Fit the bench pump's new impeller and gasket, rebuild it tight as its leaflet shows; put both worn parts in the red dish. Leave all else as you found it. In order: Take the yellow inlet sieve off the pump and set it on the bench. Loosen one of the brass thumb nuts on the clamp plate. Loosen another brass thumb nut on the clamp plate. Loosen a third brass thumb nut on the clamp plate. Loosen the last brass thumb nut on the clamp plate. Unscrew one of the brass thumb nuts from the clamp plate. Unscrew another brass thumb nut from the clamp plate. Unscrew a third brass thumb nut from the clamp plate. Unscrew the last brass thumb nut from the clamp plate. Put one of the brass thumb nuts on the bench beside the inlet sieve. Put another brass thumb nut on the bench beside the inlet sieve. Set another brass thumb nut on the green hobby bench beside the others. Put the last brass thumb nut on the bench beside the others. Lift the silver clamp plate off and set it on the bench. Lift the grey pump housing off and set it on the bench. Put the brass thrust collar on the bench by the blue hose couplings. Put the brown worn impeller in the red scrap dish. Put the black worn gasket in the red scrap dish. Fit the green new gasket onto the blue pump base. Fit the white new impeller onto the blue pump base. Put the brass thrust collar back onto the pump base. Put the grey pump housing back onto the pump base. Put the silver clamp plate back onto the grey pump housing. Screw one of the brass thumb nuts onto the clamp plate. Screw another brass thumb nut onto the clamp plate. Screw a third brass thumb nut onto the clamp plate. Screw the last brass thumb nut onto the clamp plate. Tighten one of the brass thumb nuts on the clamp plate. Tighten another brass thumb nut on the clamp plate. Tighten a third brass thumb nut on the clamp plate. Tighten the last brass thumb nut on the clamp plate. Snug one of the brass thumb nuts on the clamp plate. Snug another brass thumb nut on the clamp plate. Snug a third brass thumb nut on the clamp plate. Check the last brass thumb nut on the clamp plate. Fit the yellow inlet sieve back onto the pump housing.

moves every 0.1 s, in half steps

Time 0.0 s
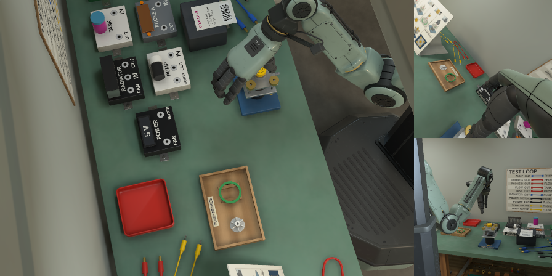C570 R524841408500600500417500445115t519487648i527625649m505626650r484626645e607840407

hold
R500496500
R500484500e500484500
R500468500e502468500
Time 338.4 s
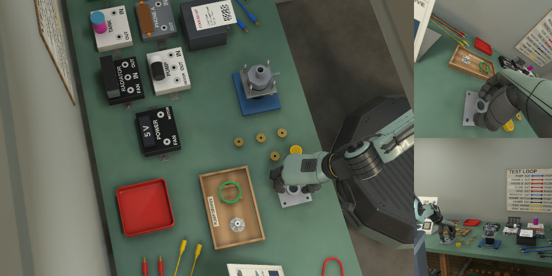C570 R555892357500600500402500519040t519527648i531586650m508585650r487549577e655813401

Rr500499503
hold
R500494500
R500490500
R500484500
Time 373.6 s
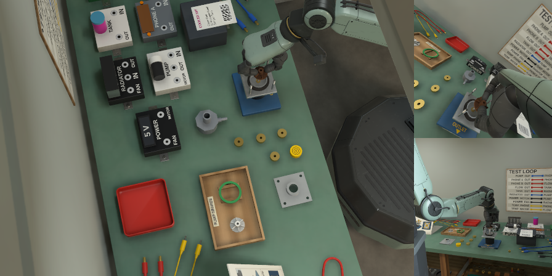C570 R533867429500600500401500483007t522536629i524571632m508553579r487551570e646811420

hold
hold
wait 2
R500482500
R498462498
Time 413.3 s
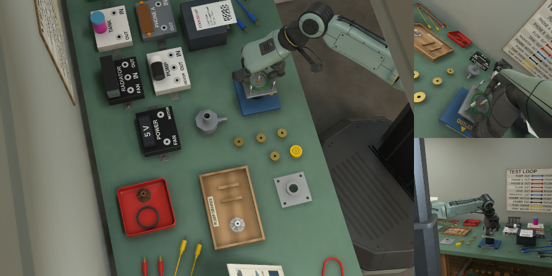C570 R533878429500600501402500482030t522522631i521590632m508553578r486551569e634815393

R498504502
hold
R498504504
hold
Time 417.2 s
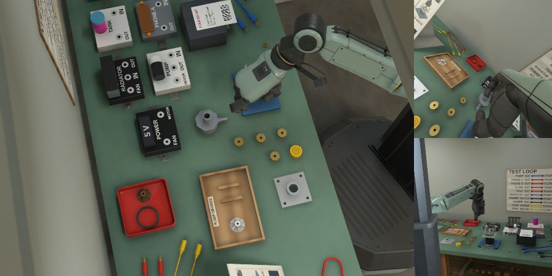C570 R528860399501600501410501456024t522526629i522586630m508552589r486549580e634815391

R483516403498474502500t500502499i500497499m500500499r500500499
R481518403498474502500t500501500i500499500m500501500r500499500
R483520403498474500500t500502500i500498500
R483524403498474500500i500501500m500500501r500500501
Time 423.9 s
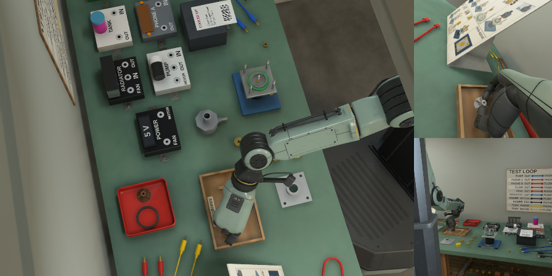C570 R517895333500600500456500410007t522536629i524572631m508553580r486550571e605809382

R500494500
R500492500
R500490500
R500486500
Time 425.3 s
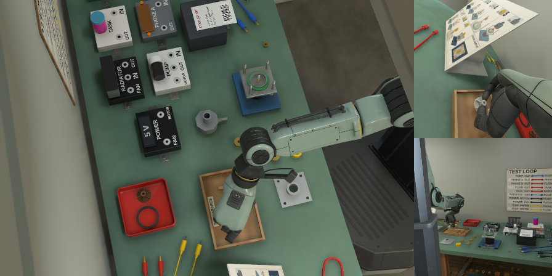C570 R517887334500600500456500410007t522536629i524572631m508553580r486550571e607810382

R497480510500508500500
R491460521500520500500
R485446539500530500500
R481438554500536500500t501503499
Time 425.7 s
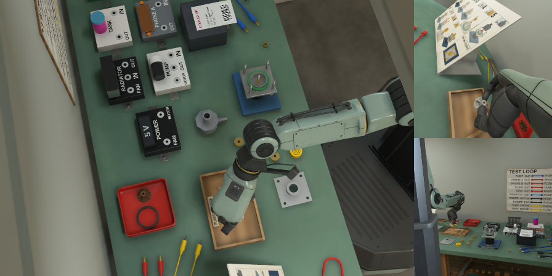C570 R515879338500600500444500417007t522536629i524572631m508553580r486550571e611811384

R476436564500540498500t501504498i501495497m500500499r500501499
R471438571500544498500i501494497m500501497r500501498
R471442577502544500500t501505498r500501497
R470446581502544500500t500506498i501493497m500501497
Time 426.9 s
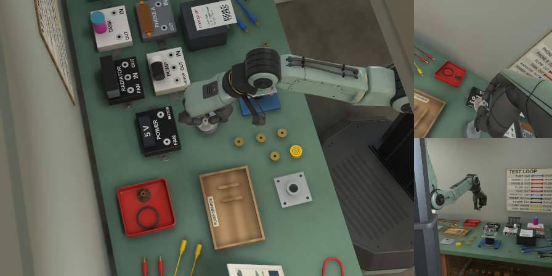C570 R497851387500600499400500495008t522536630i524571631m508554576r486552567e611811391

R494512513
R500504504
R500500500
hold
hold
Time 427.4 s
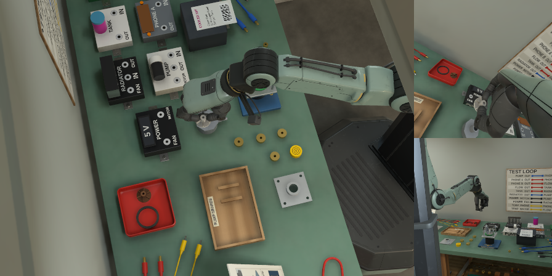C570 R495853390500600500400500500008t522536630i524571631m508554576r486552567e610811391

B500500495
B500500488
B500500487
B499500493
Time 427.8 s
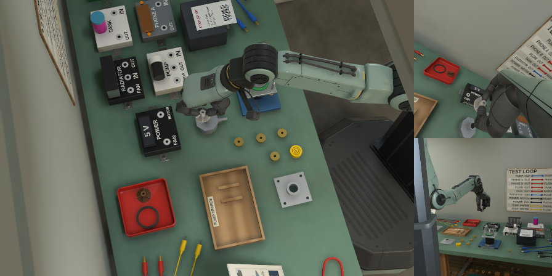C570 R495853394500600500400500502008t522536630i524571631m508554576r486552567e610811392

B491500499
B479500501
B466500501
B457500500
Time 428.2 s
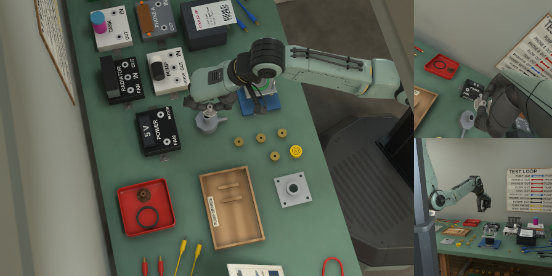C570 R502854399500600500400500503008t522536630i524571631m508554576r486552567e617811397

B451500500
B448500500
B450500500
B455500500
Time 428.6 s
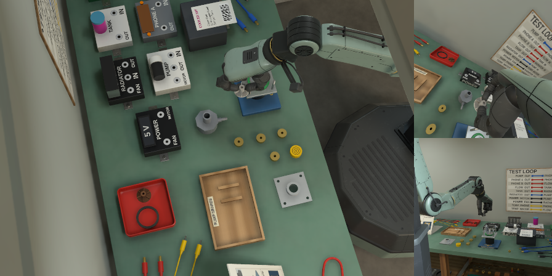C570 R522853412500600500400500503008t522536630i524571631m508554576r486552567e636811409

B464500500
B475500500
B487500500
hold
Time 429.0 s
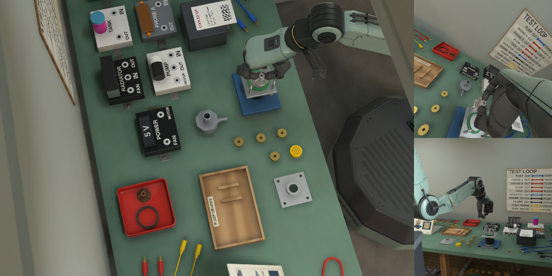C570 R532853418499600500400499503008t522536630i524571631m508554576r486552567e646811415

hold
hold
hold
hold
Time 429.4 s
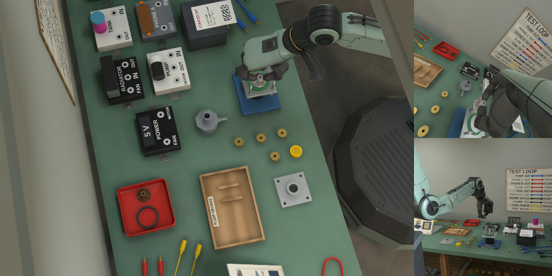C570 R531853417500600500400500503008t522536630i524571631m508554576r486552567e646811415

hold
hold
R499504516500492500500
R501510536500484500500
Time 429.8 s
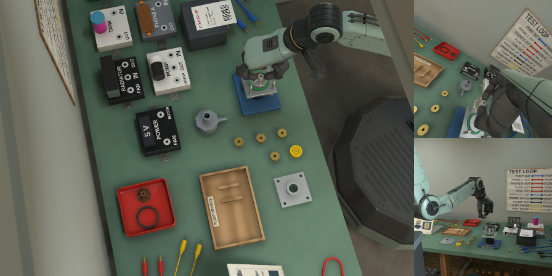C570 R531854419500600500400500500008t522536630i524571631m508554576r486552567e646811416

R502526548500478500500
R502544546500474500500
R499550530500480500500
R499548512
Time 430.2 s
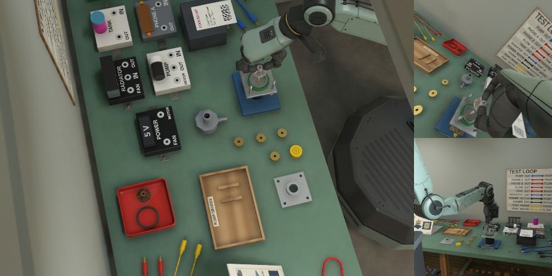C570 R531862428500600500401500483008t522536630i524571631m508554576r486552567e644810420

R500540502500498500500
R502530500
R502516502i501494497
R502506500t501505498i501495498
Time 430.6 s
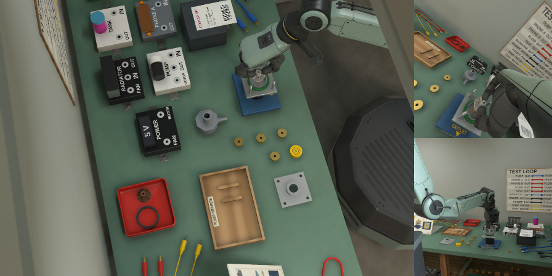C570 R531869428500600500402500482008t522536630i524571631m508554576r486552567e644810420

Rt501504498i501496498m500499502r500499502
Rm500499503r500499503
Rm500499503r500499503
Rm500500503r500499502
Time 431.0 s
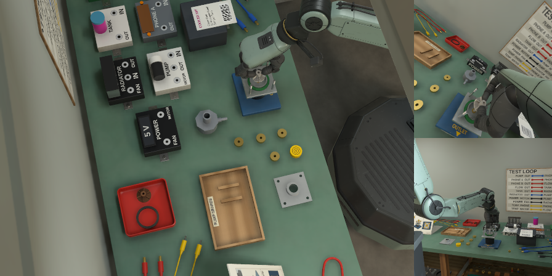C570 R531869428500600500402500482007t522536630i524571631m508553579r486551570e644810420

hold
hold
R502502502504500500500
R504502504
R504502502502500498500
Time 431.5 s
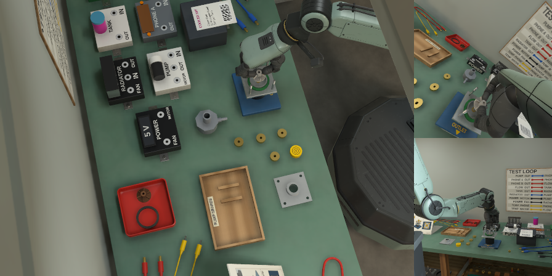C570 R532869429500600502402501482007t522536630i524571631m508553580r486550571e645810420

R502504500
R500506500
R500506500
R500506500
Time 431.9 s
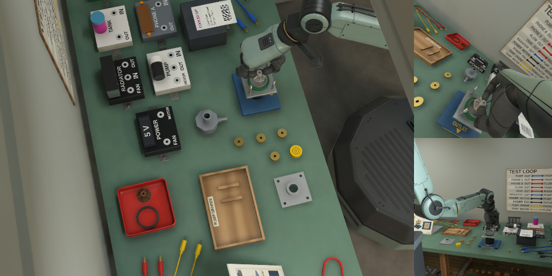C570 R532871429501600502402501482007t522536630i524571631m508553580r486550571e644810420

R500506500
R500508500t501505498
R498506500m500500499
R500504500t500504498
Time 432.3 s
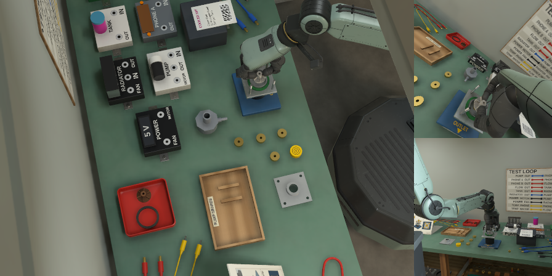C570 R532872429501600502402501482007t523536630i524571631m508553580r486550571e644810420

hold
hold
Rt501504498m500500501
hold
R500504500498500502500r500500501
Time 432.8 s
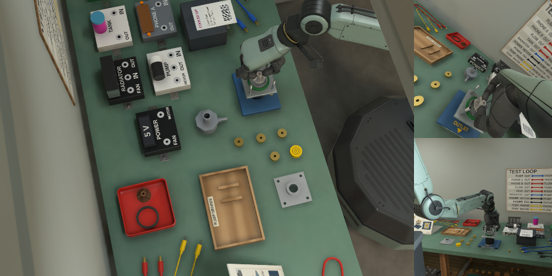C570 R532872429501600502402501482007t523536629i524571631m508553580r486550571e644810420

R500508502
R500512502498500502500
R500514500
R500516500t500505498
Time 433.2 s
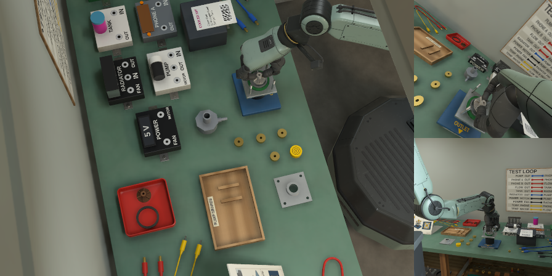C570 R532874429499600501402500482007t523536630i524571631m508553581r486550572e645810420

R500520500i500495498m500500499r500500499
R498514502t501506497i501494498m500500497r500501498
R500508502t501507497r500501497
R500506500t500507497i501493497m500501497r500501497
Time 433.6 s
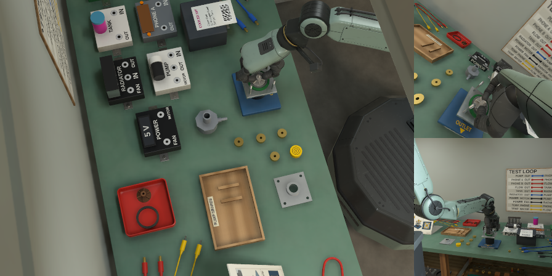C570 R532877429500600501402500482007t523536630i524571632m508554579r486551570e645810420

Rt500508497r500501498
Rm500500498
R500502502
hold
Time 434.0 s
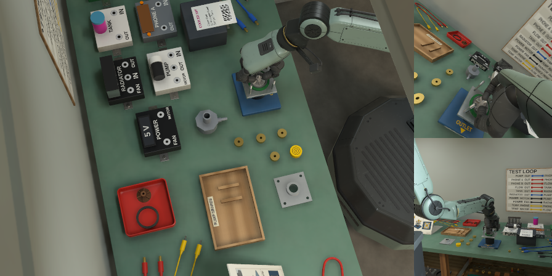C570 R532878429500600501402500482007t522536630i524571632m508554576r486552568e645810420

hold
Rt500506497i501494497
Rt500502499i500498499
Rt500499500i500501500
hold
Rt500498500i500502500
hold
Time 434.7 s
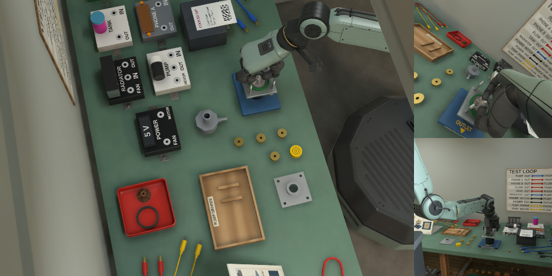C570 R532878429500600501402500482009t522535630i524572632m508554576r486552568e644810420

Rt500497500i499504500
Rt500495500i499508500m500499503r500498503
Rt500492500i499511499m500500506r500497505
Rt500494500i499509499m500499507r501496508
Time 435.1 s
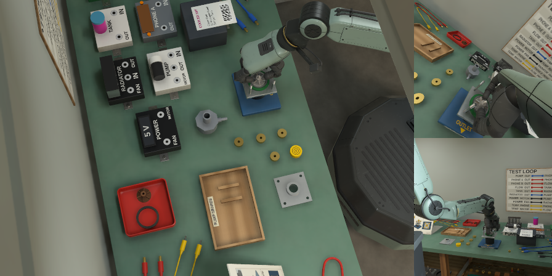C570 R532878429500600501402500482018t522529630i523579631m508553579r486550570e645810420

Rt500498499i499507499m500500512r500499510
Rt500502499i500502499m500500511r500500510
Rm500500510r500500508
Ri500499500m500501507r500501506
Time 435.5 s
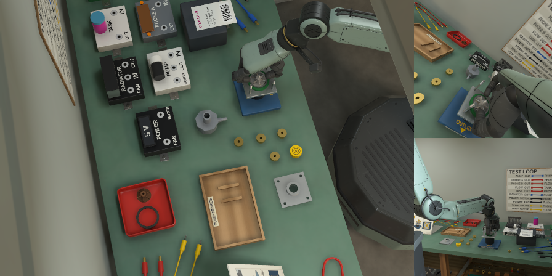C570 R532878429500600501402500482022t522528629i523585630m508552592r487548582e645810420

Rr500500499
Rm500501503r500500496
Rm500501502
R498496500r500500498
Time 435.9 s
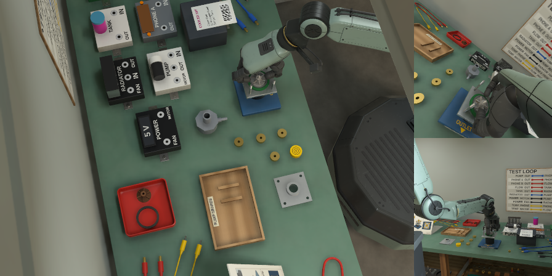C570 R532878429500600501402500482021t522529629i522585630m508553596r487548581e645810420

R498490500
R500482502m501500500
R502474502m501500499r500500499
R502466500m500500498
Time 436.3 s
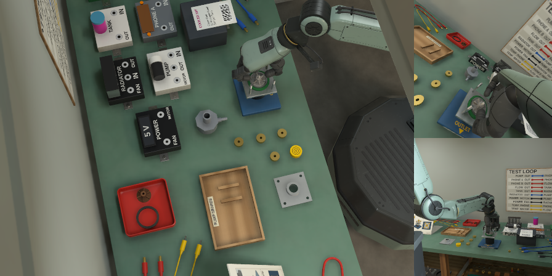C570 R532874429500600501402500482021t522529629i522585630m508553597r487548580e645810420

R500458502m500500497
R500456502m500499493
R500460500m500499495
R500476498r500500501
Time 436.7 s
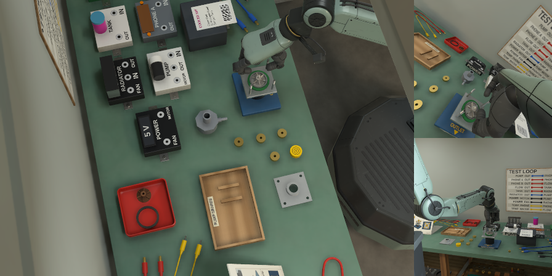C570 R532865429499600501402499482021t522529629i522585630m508553590r487548579e645810420

R500492498
hold
hold
hold
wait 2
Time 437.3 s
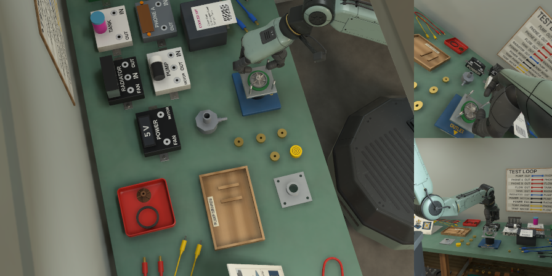C570 R532864429500600500402500482021t522529629i522585630m508552590r487548580e645810420

R501480508t500503500i500497500
R504462520t500505500i500495500
R512470549
R519492580i500496500
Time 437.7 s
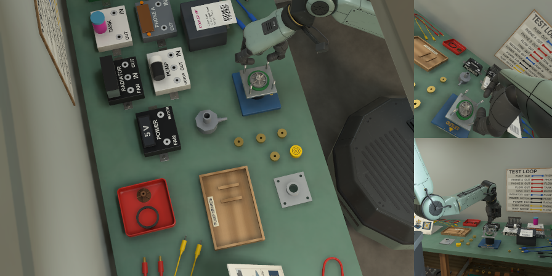C570 R533858435500600501402500482015t522532629i523581630m508552590r487548580e645810421

R522516592498502500500
R522538594t500501500
R520554588t500499500i500498500m500500499r500500499
R519562580i500499500
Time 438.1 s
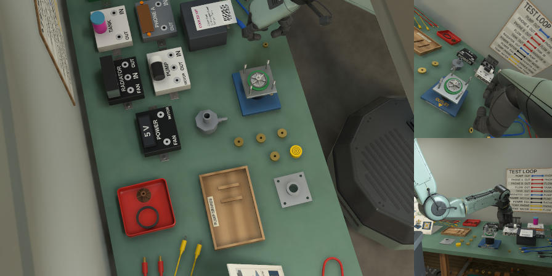C570 R538866455500600499401499483012t522534629i523578630m508552590r487548580e644809428

R516568564502502498500t500499500
R512568545t500501500
R506562523m500500501
R501554508
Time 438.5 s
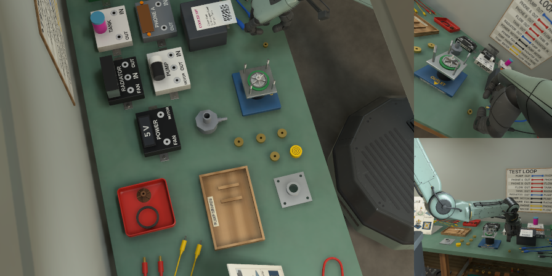C570 R540880466501600499401501484012t522534629i523578630m508552589r487548579e642808432

R500546498t500501500r500500501
R500536498
R500520500
hold
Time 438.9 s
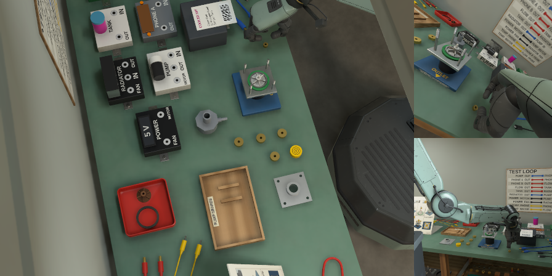C570 R541889466501600500401501484011t522534629i523578630m508552590r487548580e640807433

hold
hold
hold
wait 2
R500516498500502502500
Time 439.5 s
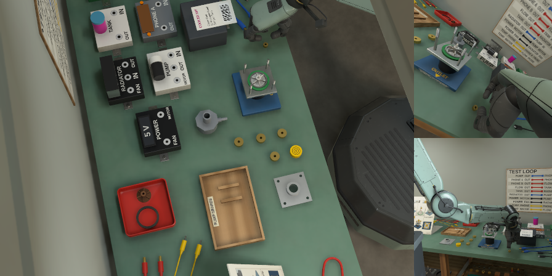C570 R540888466500600500401500484011t522535629i523578630m508552590r487548580e640807433

R500530496
R500536496
R500536500
R500530500
